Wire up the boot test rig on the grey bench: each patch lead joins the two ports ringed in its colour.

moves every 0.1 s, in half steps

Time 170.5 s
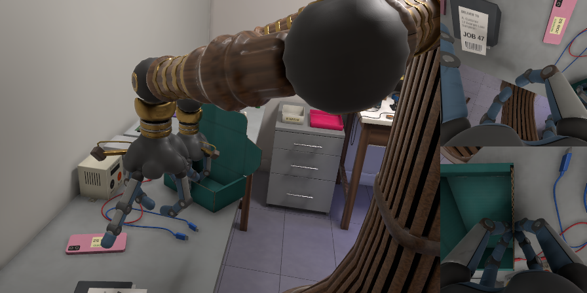C525 R481654512500600500400500500006t500487677i513500676m501513677r488500676e526562604 L471618421500600500413500550017t500519663i645500659m500482663r355500659e527516340

R506500504500532500500
R506500504500532500500
R507498506501530502500
R508498508501530502500e510512504
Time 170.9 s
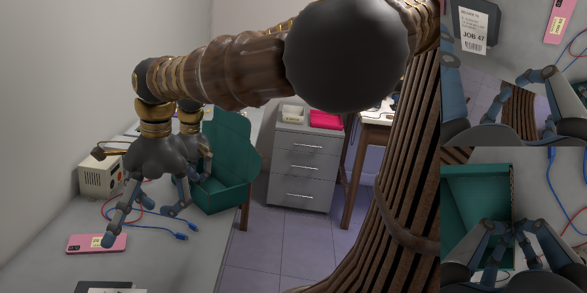C525 R482654513500600500403500525006t500487677i513500676m500513677r488500676e529566605 L471618421500600500413500550017t500519663i645500659m500482663r355500659e527516340

R508498510500532500500e511510506
R510498513500532500500e514512507
R509500516500530500500
R510500518500530500500
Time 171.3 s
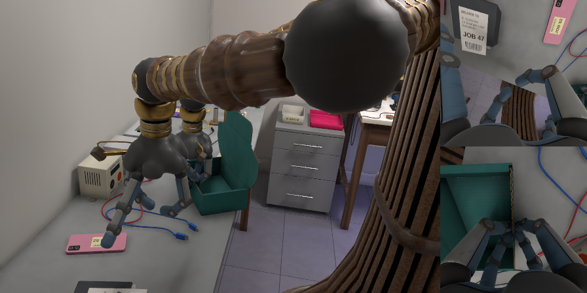C525 R484654516500600500412500547006t500487677i513500676m501513677r488500676e532569607 L471618421500600500413500550017t500519663i645500659m500482663r355500659e527516340

R513498521500532500500
R513498525500532500500
R513500525500530500500
R514500529501530502500e522512517
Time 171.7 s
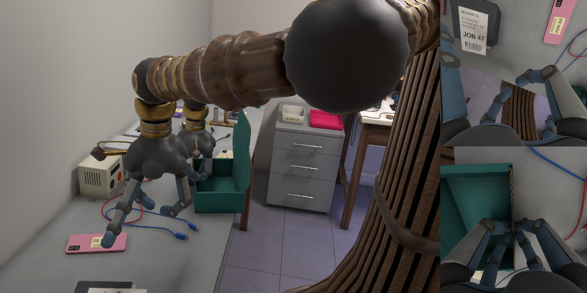C525 R486654520500600500426500567006t500487677i513500676m501513677r488500676e538574610 L471618421500600500413500550017t500519663i645500659m500482663r355500659e527516340

R516498528501530502500t500507496i492499495m497490494e523510519
R515498526500530500500e525514513
R511498521500526500500e521512509
R509498516500518500500
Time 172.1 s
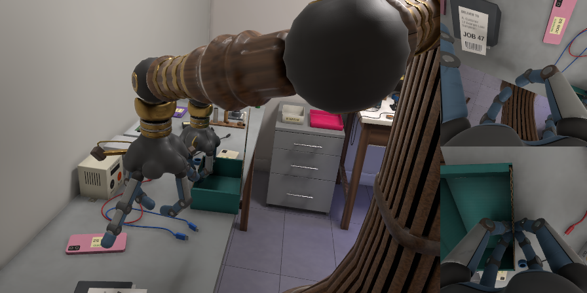C525 R488654526499600500442500582006t500487677i513500676m501513677r488500676e544576614 L471618421500600500413500550017t500519663i645500659m500482663r355500659e527516340

hold
hold
hold
hold
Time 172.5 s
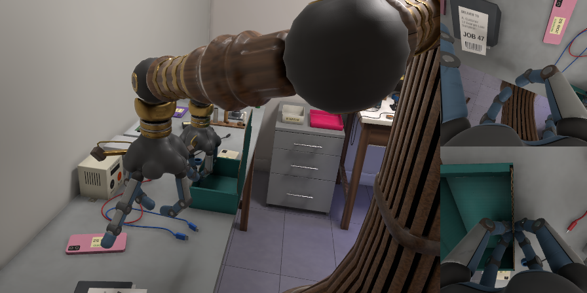C525 R489654527500600500445500584006t500487677i513500676m500513677r488500676e545577615 L471618421500600500413500550017t500519663i645500659m500482663r355500659e527516340

Rt500505497i494499497m498493496r506501496 L500504526
Rt500502499i498500499m499498499r502500499 L495512556
Rt500499500i501500500m500501500r499500500 L491522584500498500500
R502498504t500499500i501500500m500501500r499500500 L489528604
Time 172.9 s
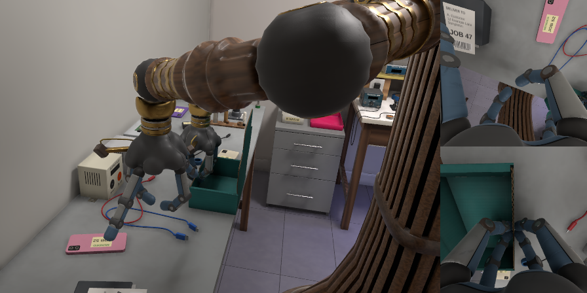C525 R489654527500600500445500584008t500487677i514500677m501514677r487499677e545577615 L469621432500600500413500549017t500519663i645500659m500482663r355500659e519520346

R501486502t500498500i502500500m500502500r498500500 L488530613500498500500e417534582
R503470501t500497500i502500500m499502500r498500500 L489528615
R503444503t500493500i507499500m499507500r493501500 L489528615501498502500
R500424511498496505500t500492501i508499501m499508501r492501501e491468521 L488528613501498502500
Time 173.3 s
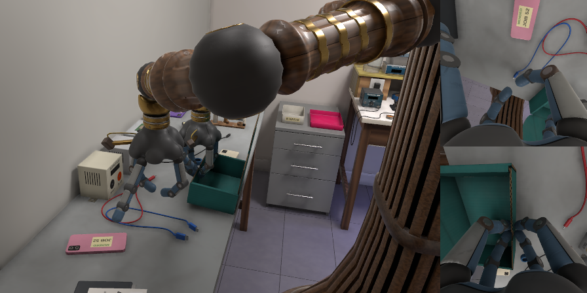C525 R489647527499600500445500584014t500483677i517500676m500516677r484499677e544575616 L466629457501600500412501548017t500519663i645500659m500482663r355500659e503529364

R491434541494478522500i506500502r493501502e525460559 L490528612501498502500
R483456574491462536500t500497501i504500502m500504502r496500502e569460593 L490528612501498502500
R482472588490456543500m500502501r497500501e601466603 L490526606
R482480588491454545500t500499501i501499501m500502501e619468598 L491524597
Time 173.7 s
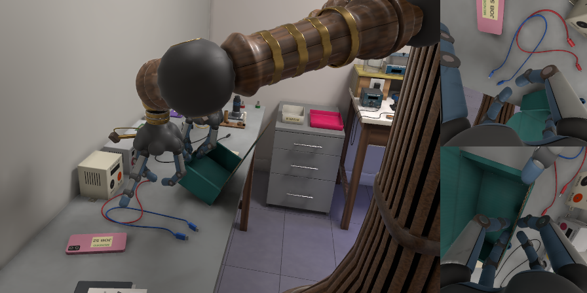C525 R484636540477597492428488568027t500477678i523501678m500523678r477499679e557566633 L463635481501600500411501546017t500519663i645500659m500482663r355500659e491536386

R481484586491454545500e627466588 L492522590501498502500
R479484585488454544500e632462577 L491522588
R478484583488454544500i500497499r499503500e620452565 L490524586501498502500
R481486575491458541500r500504500e595444551 L491522577r495501496
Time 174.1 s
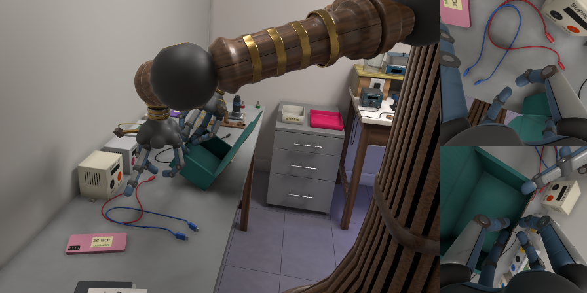C525 R479633558452583472416466542029t500476679i525503680m500524679r475497679e585558650 L461640502501600500411501545017t500519663i645500659m500482663r355499658e486541405

R482488566491464536500i499496499e560434540 L493520568r498501498
R484488561490466534500i498496499r502504500e532420534 L494518563501498502500r498501498
R487488551493472529500i498495499r502504500e504418526 L495516552r502501501
R489490537495480519500i499500500r502501500e477418518 L496508536r502500502
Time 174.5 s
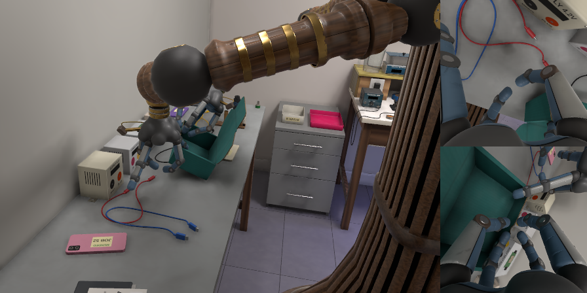C525 R475630571442568455419447524029t500476679i524498679m500524679r475501679e595542658 L459645516501600500410501545017t500519663i645500659m500482663r353500656e484545419

R493494525495484515500r501499500 L497506525
R491496521497486514500 L498506522
R492496523497488514500i500501500 L499506524
R492494527497488514500 L497506525501498502500
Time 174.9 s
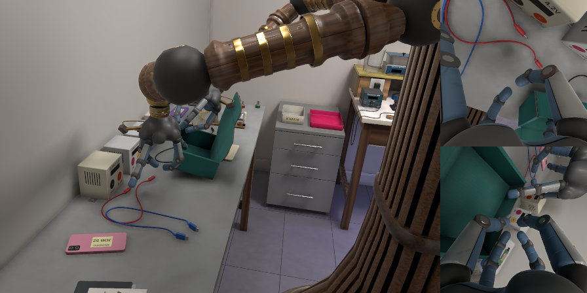C525 R473629576440560447423438517029t500476679i524500679m500524679r476501679e583521659 L459646523501600500410501544017t500519663i645500659m500482663r354500657e484546426

R490492528497486514500 L497506525
R492490523498486512500e433444474 L499506524
R493490525497484514500e460482482 L498508538
R489490537494478522500e474506489 L494516574e506510586
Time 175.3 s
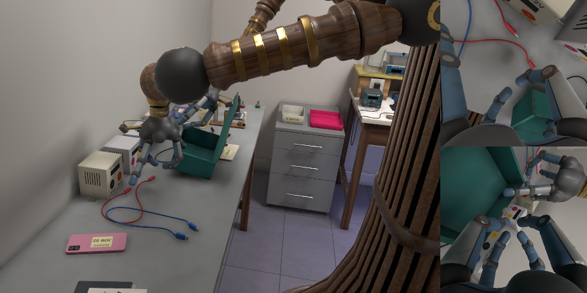C525 R471627583440552439429430510029t500476679i524500679m500524679r476501679e569506655 L457649529500600500410500544017t500519663i645500659m500482663r354500658e484548433

R490492539494478522500e482520494 L491522593500498500500e512510612
R497498523498488512500e490520498 L492520579
R501500502 L497516549e513512564
R501496493501500502500 L498504520
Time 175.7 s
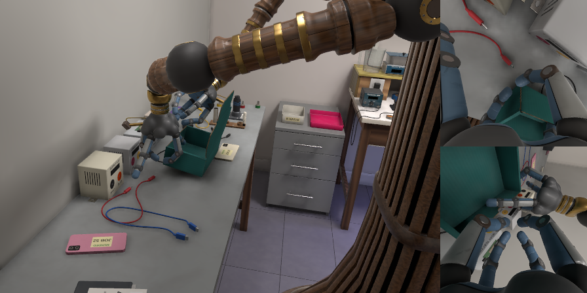C525 R469626589443545432435424504029t500476679i524500679m500524679r476500679e568508654 L456653547501600499410501543017t500519663i645500659m500482663r354500658e487549453

L501500502r499500499
L499494498r500500499
Lr500500499
Lr500500499
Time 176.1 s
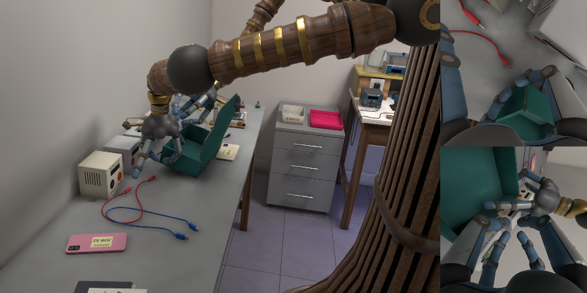C525 R469626587442545432436424504029t500476679i524500679m500524679r476500679e568509654 L455653547500600500410500543017t500519663i645500659m500482663r355500658e487550453

Lr499500500
Lr500500501
Lr500500501
R502496495 L501498493
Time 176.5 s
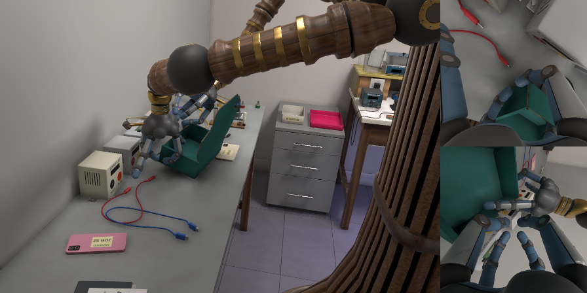C525 R470626588442545432436424504029t500476679i524500679m500524679r476500679e568509655 L455653547500600500410500543017t500519663i645500659m500482663r353500657e487550453

R501496493 L501498493
L500498496
hold
hold
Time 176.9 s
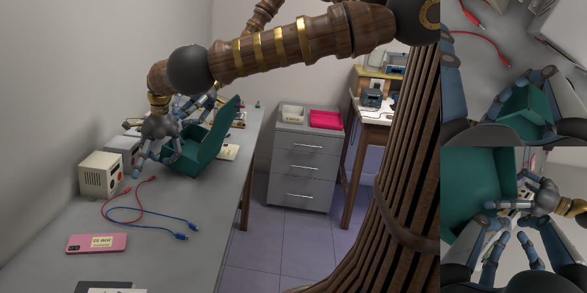C525 R469626587442545432436424504029t500476679i524500679m500524679r476500679e568509654 L455653547500600500410500543017t500519663i645500659m500482663r355500659e487550452

hold
R501498497 L497510493500502500500
L493522488500504500500
L487538484501508502500
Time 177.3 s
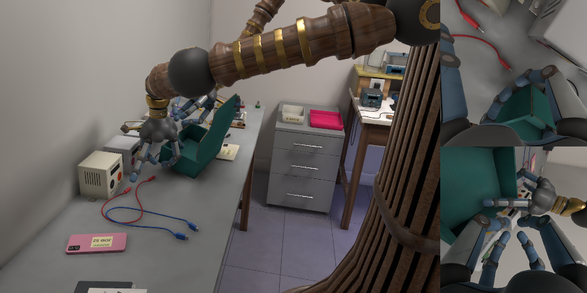C525 R469626587442545432436424504029t500476679i524500679m500524679r476500679e568509654 L454657545500600500411500545017t500519663i645500659m500482663r355500659e487551453

L484548483501510502500
L490548487500506500500
L497536493
L500524496r502500502
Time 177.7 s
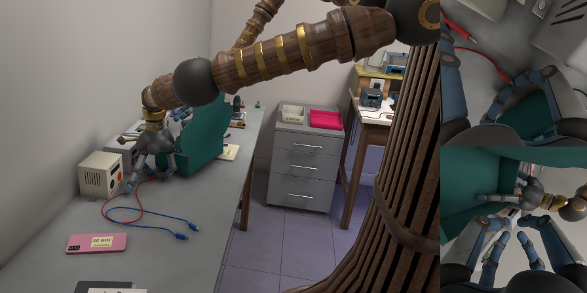C525 R469626587442545432436424504029t500476679i524500679m500524679r476500679e568509654 L452667544501600501413501549017t500519663i645500659m500482663r352500655e490557454

L502516495499502503500r502500502
Lr503500502
hold
hold
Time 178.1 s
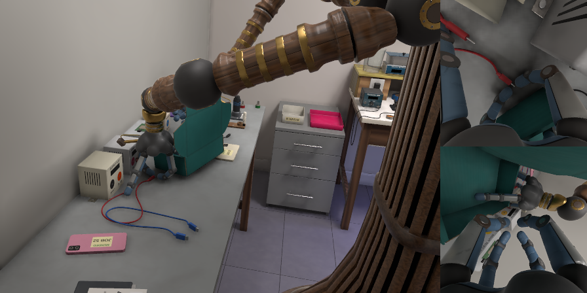C525 R469626587442545432436424504029t500476679i524500679m500524679r476500679e568509654 L452667544501600502413500549016t500518662i645500659m500482662r352501655e490557454

Lr505499504
Lm500499501r505499504
Lr506499504
Lt500501502i502500498m500499502r503499502
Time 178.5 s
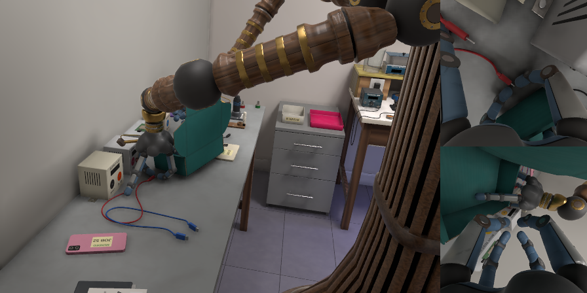C525 R469626587442545432436424504029t500476679i524500679m500524679r476500679e568509654 L452667544501600502413500549016t500518662i645500659m500482662r353500657e490558453

Lr506499504
L502504495i502500497r506499504
L502500495r506499504
L502492495i503500497r506499504e499488518
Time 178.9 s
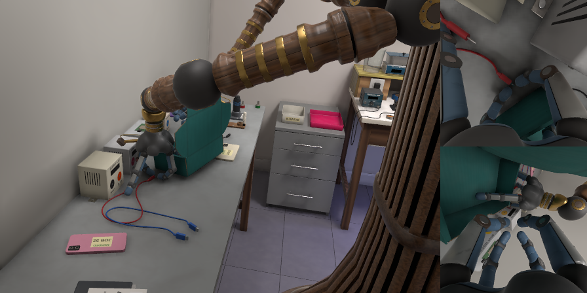C525 R469626587442545432435424504029t500476679i524500679m500524679r476500679e568509654 L452666544501600502413500549017t500518664i643500660m500482664r355500658e490557453

L502480495i505500496r505499503
L500472496t500500499m500500499r504500501
L503470497496500502500i502500498r493500492
L504466498
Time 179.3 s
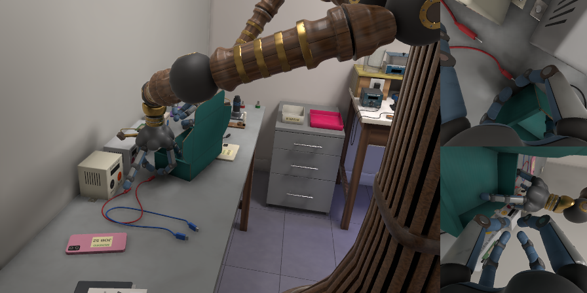C525 R469626587442545432436424504029t500476679i524500679m500524679r476500679e568509654 L452661543500600500413500549017t500519663i647500657m500482663r358499660e488554452

L502460499r494501496
L501450497r500501501
L501438497r501501502e488468496
L501430497r500500501e485462495
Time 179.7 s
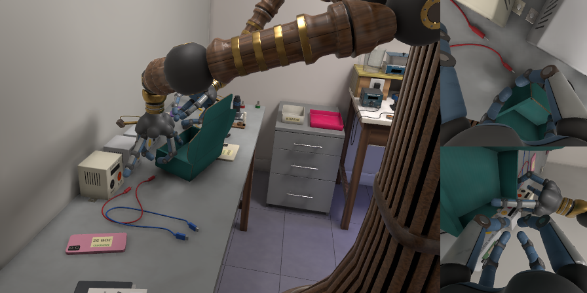C525 R469626587442545432436424504029t500476679i524500679m500524679r476500679e568509654 L451649543500600500413500549017t500519663i646500657m500482663r355500659e486548449

L501428497e488464496
L502440499r499500499
L501456497
L501474497
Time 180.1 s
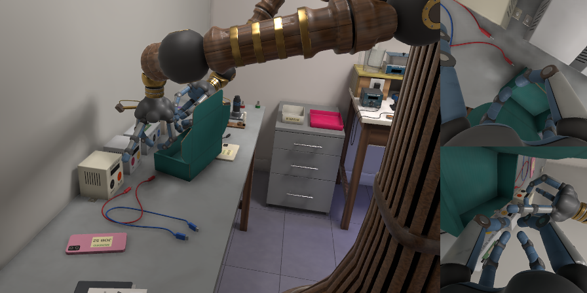C525 R469626587442545432436424504029t500476679i524500679m500524679r476500679e568509654 L451638543500600500413500549017t500519663i646500657m500482663r356500660e483542447

L501486497r497500497
hold
hold
hold
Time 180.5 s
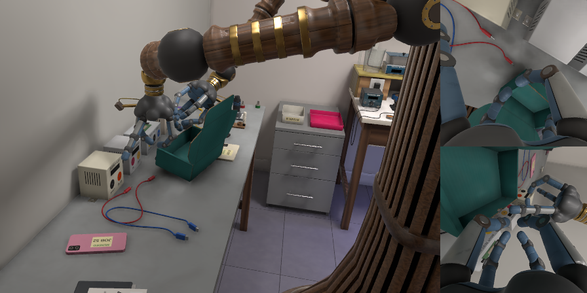C525 R469626587442545432436424504029t500476679i524500679m500524679r476500679e568509654 L451637543500600500413500549017t500519663i646500657m500482663r356500660e483541447

hold
hold
hold
hold
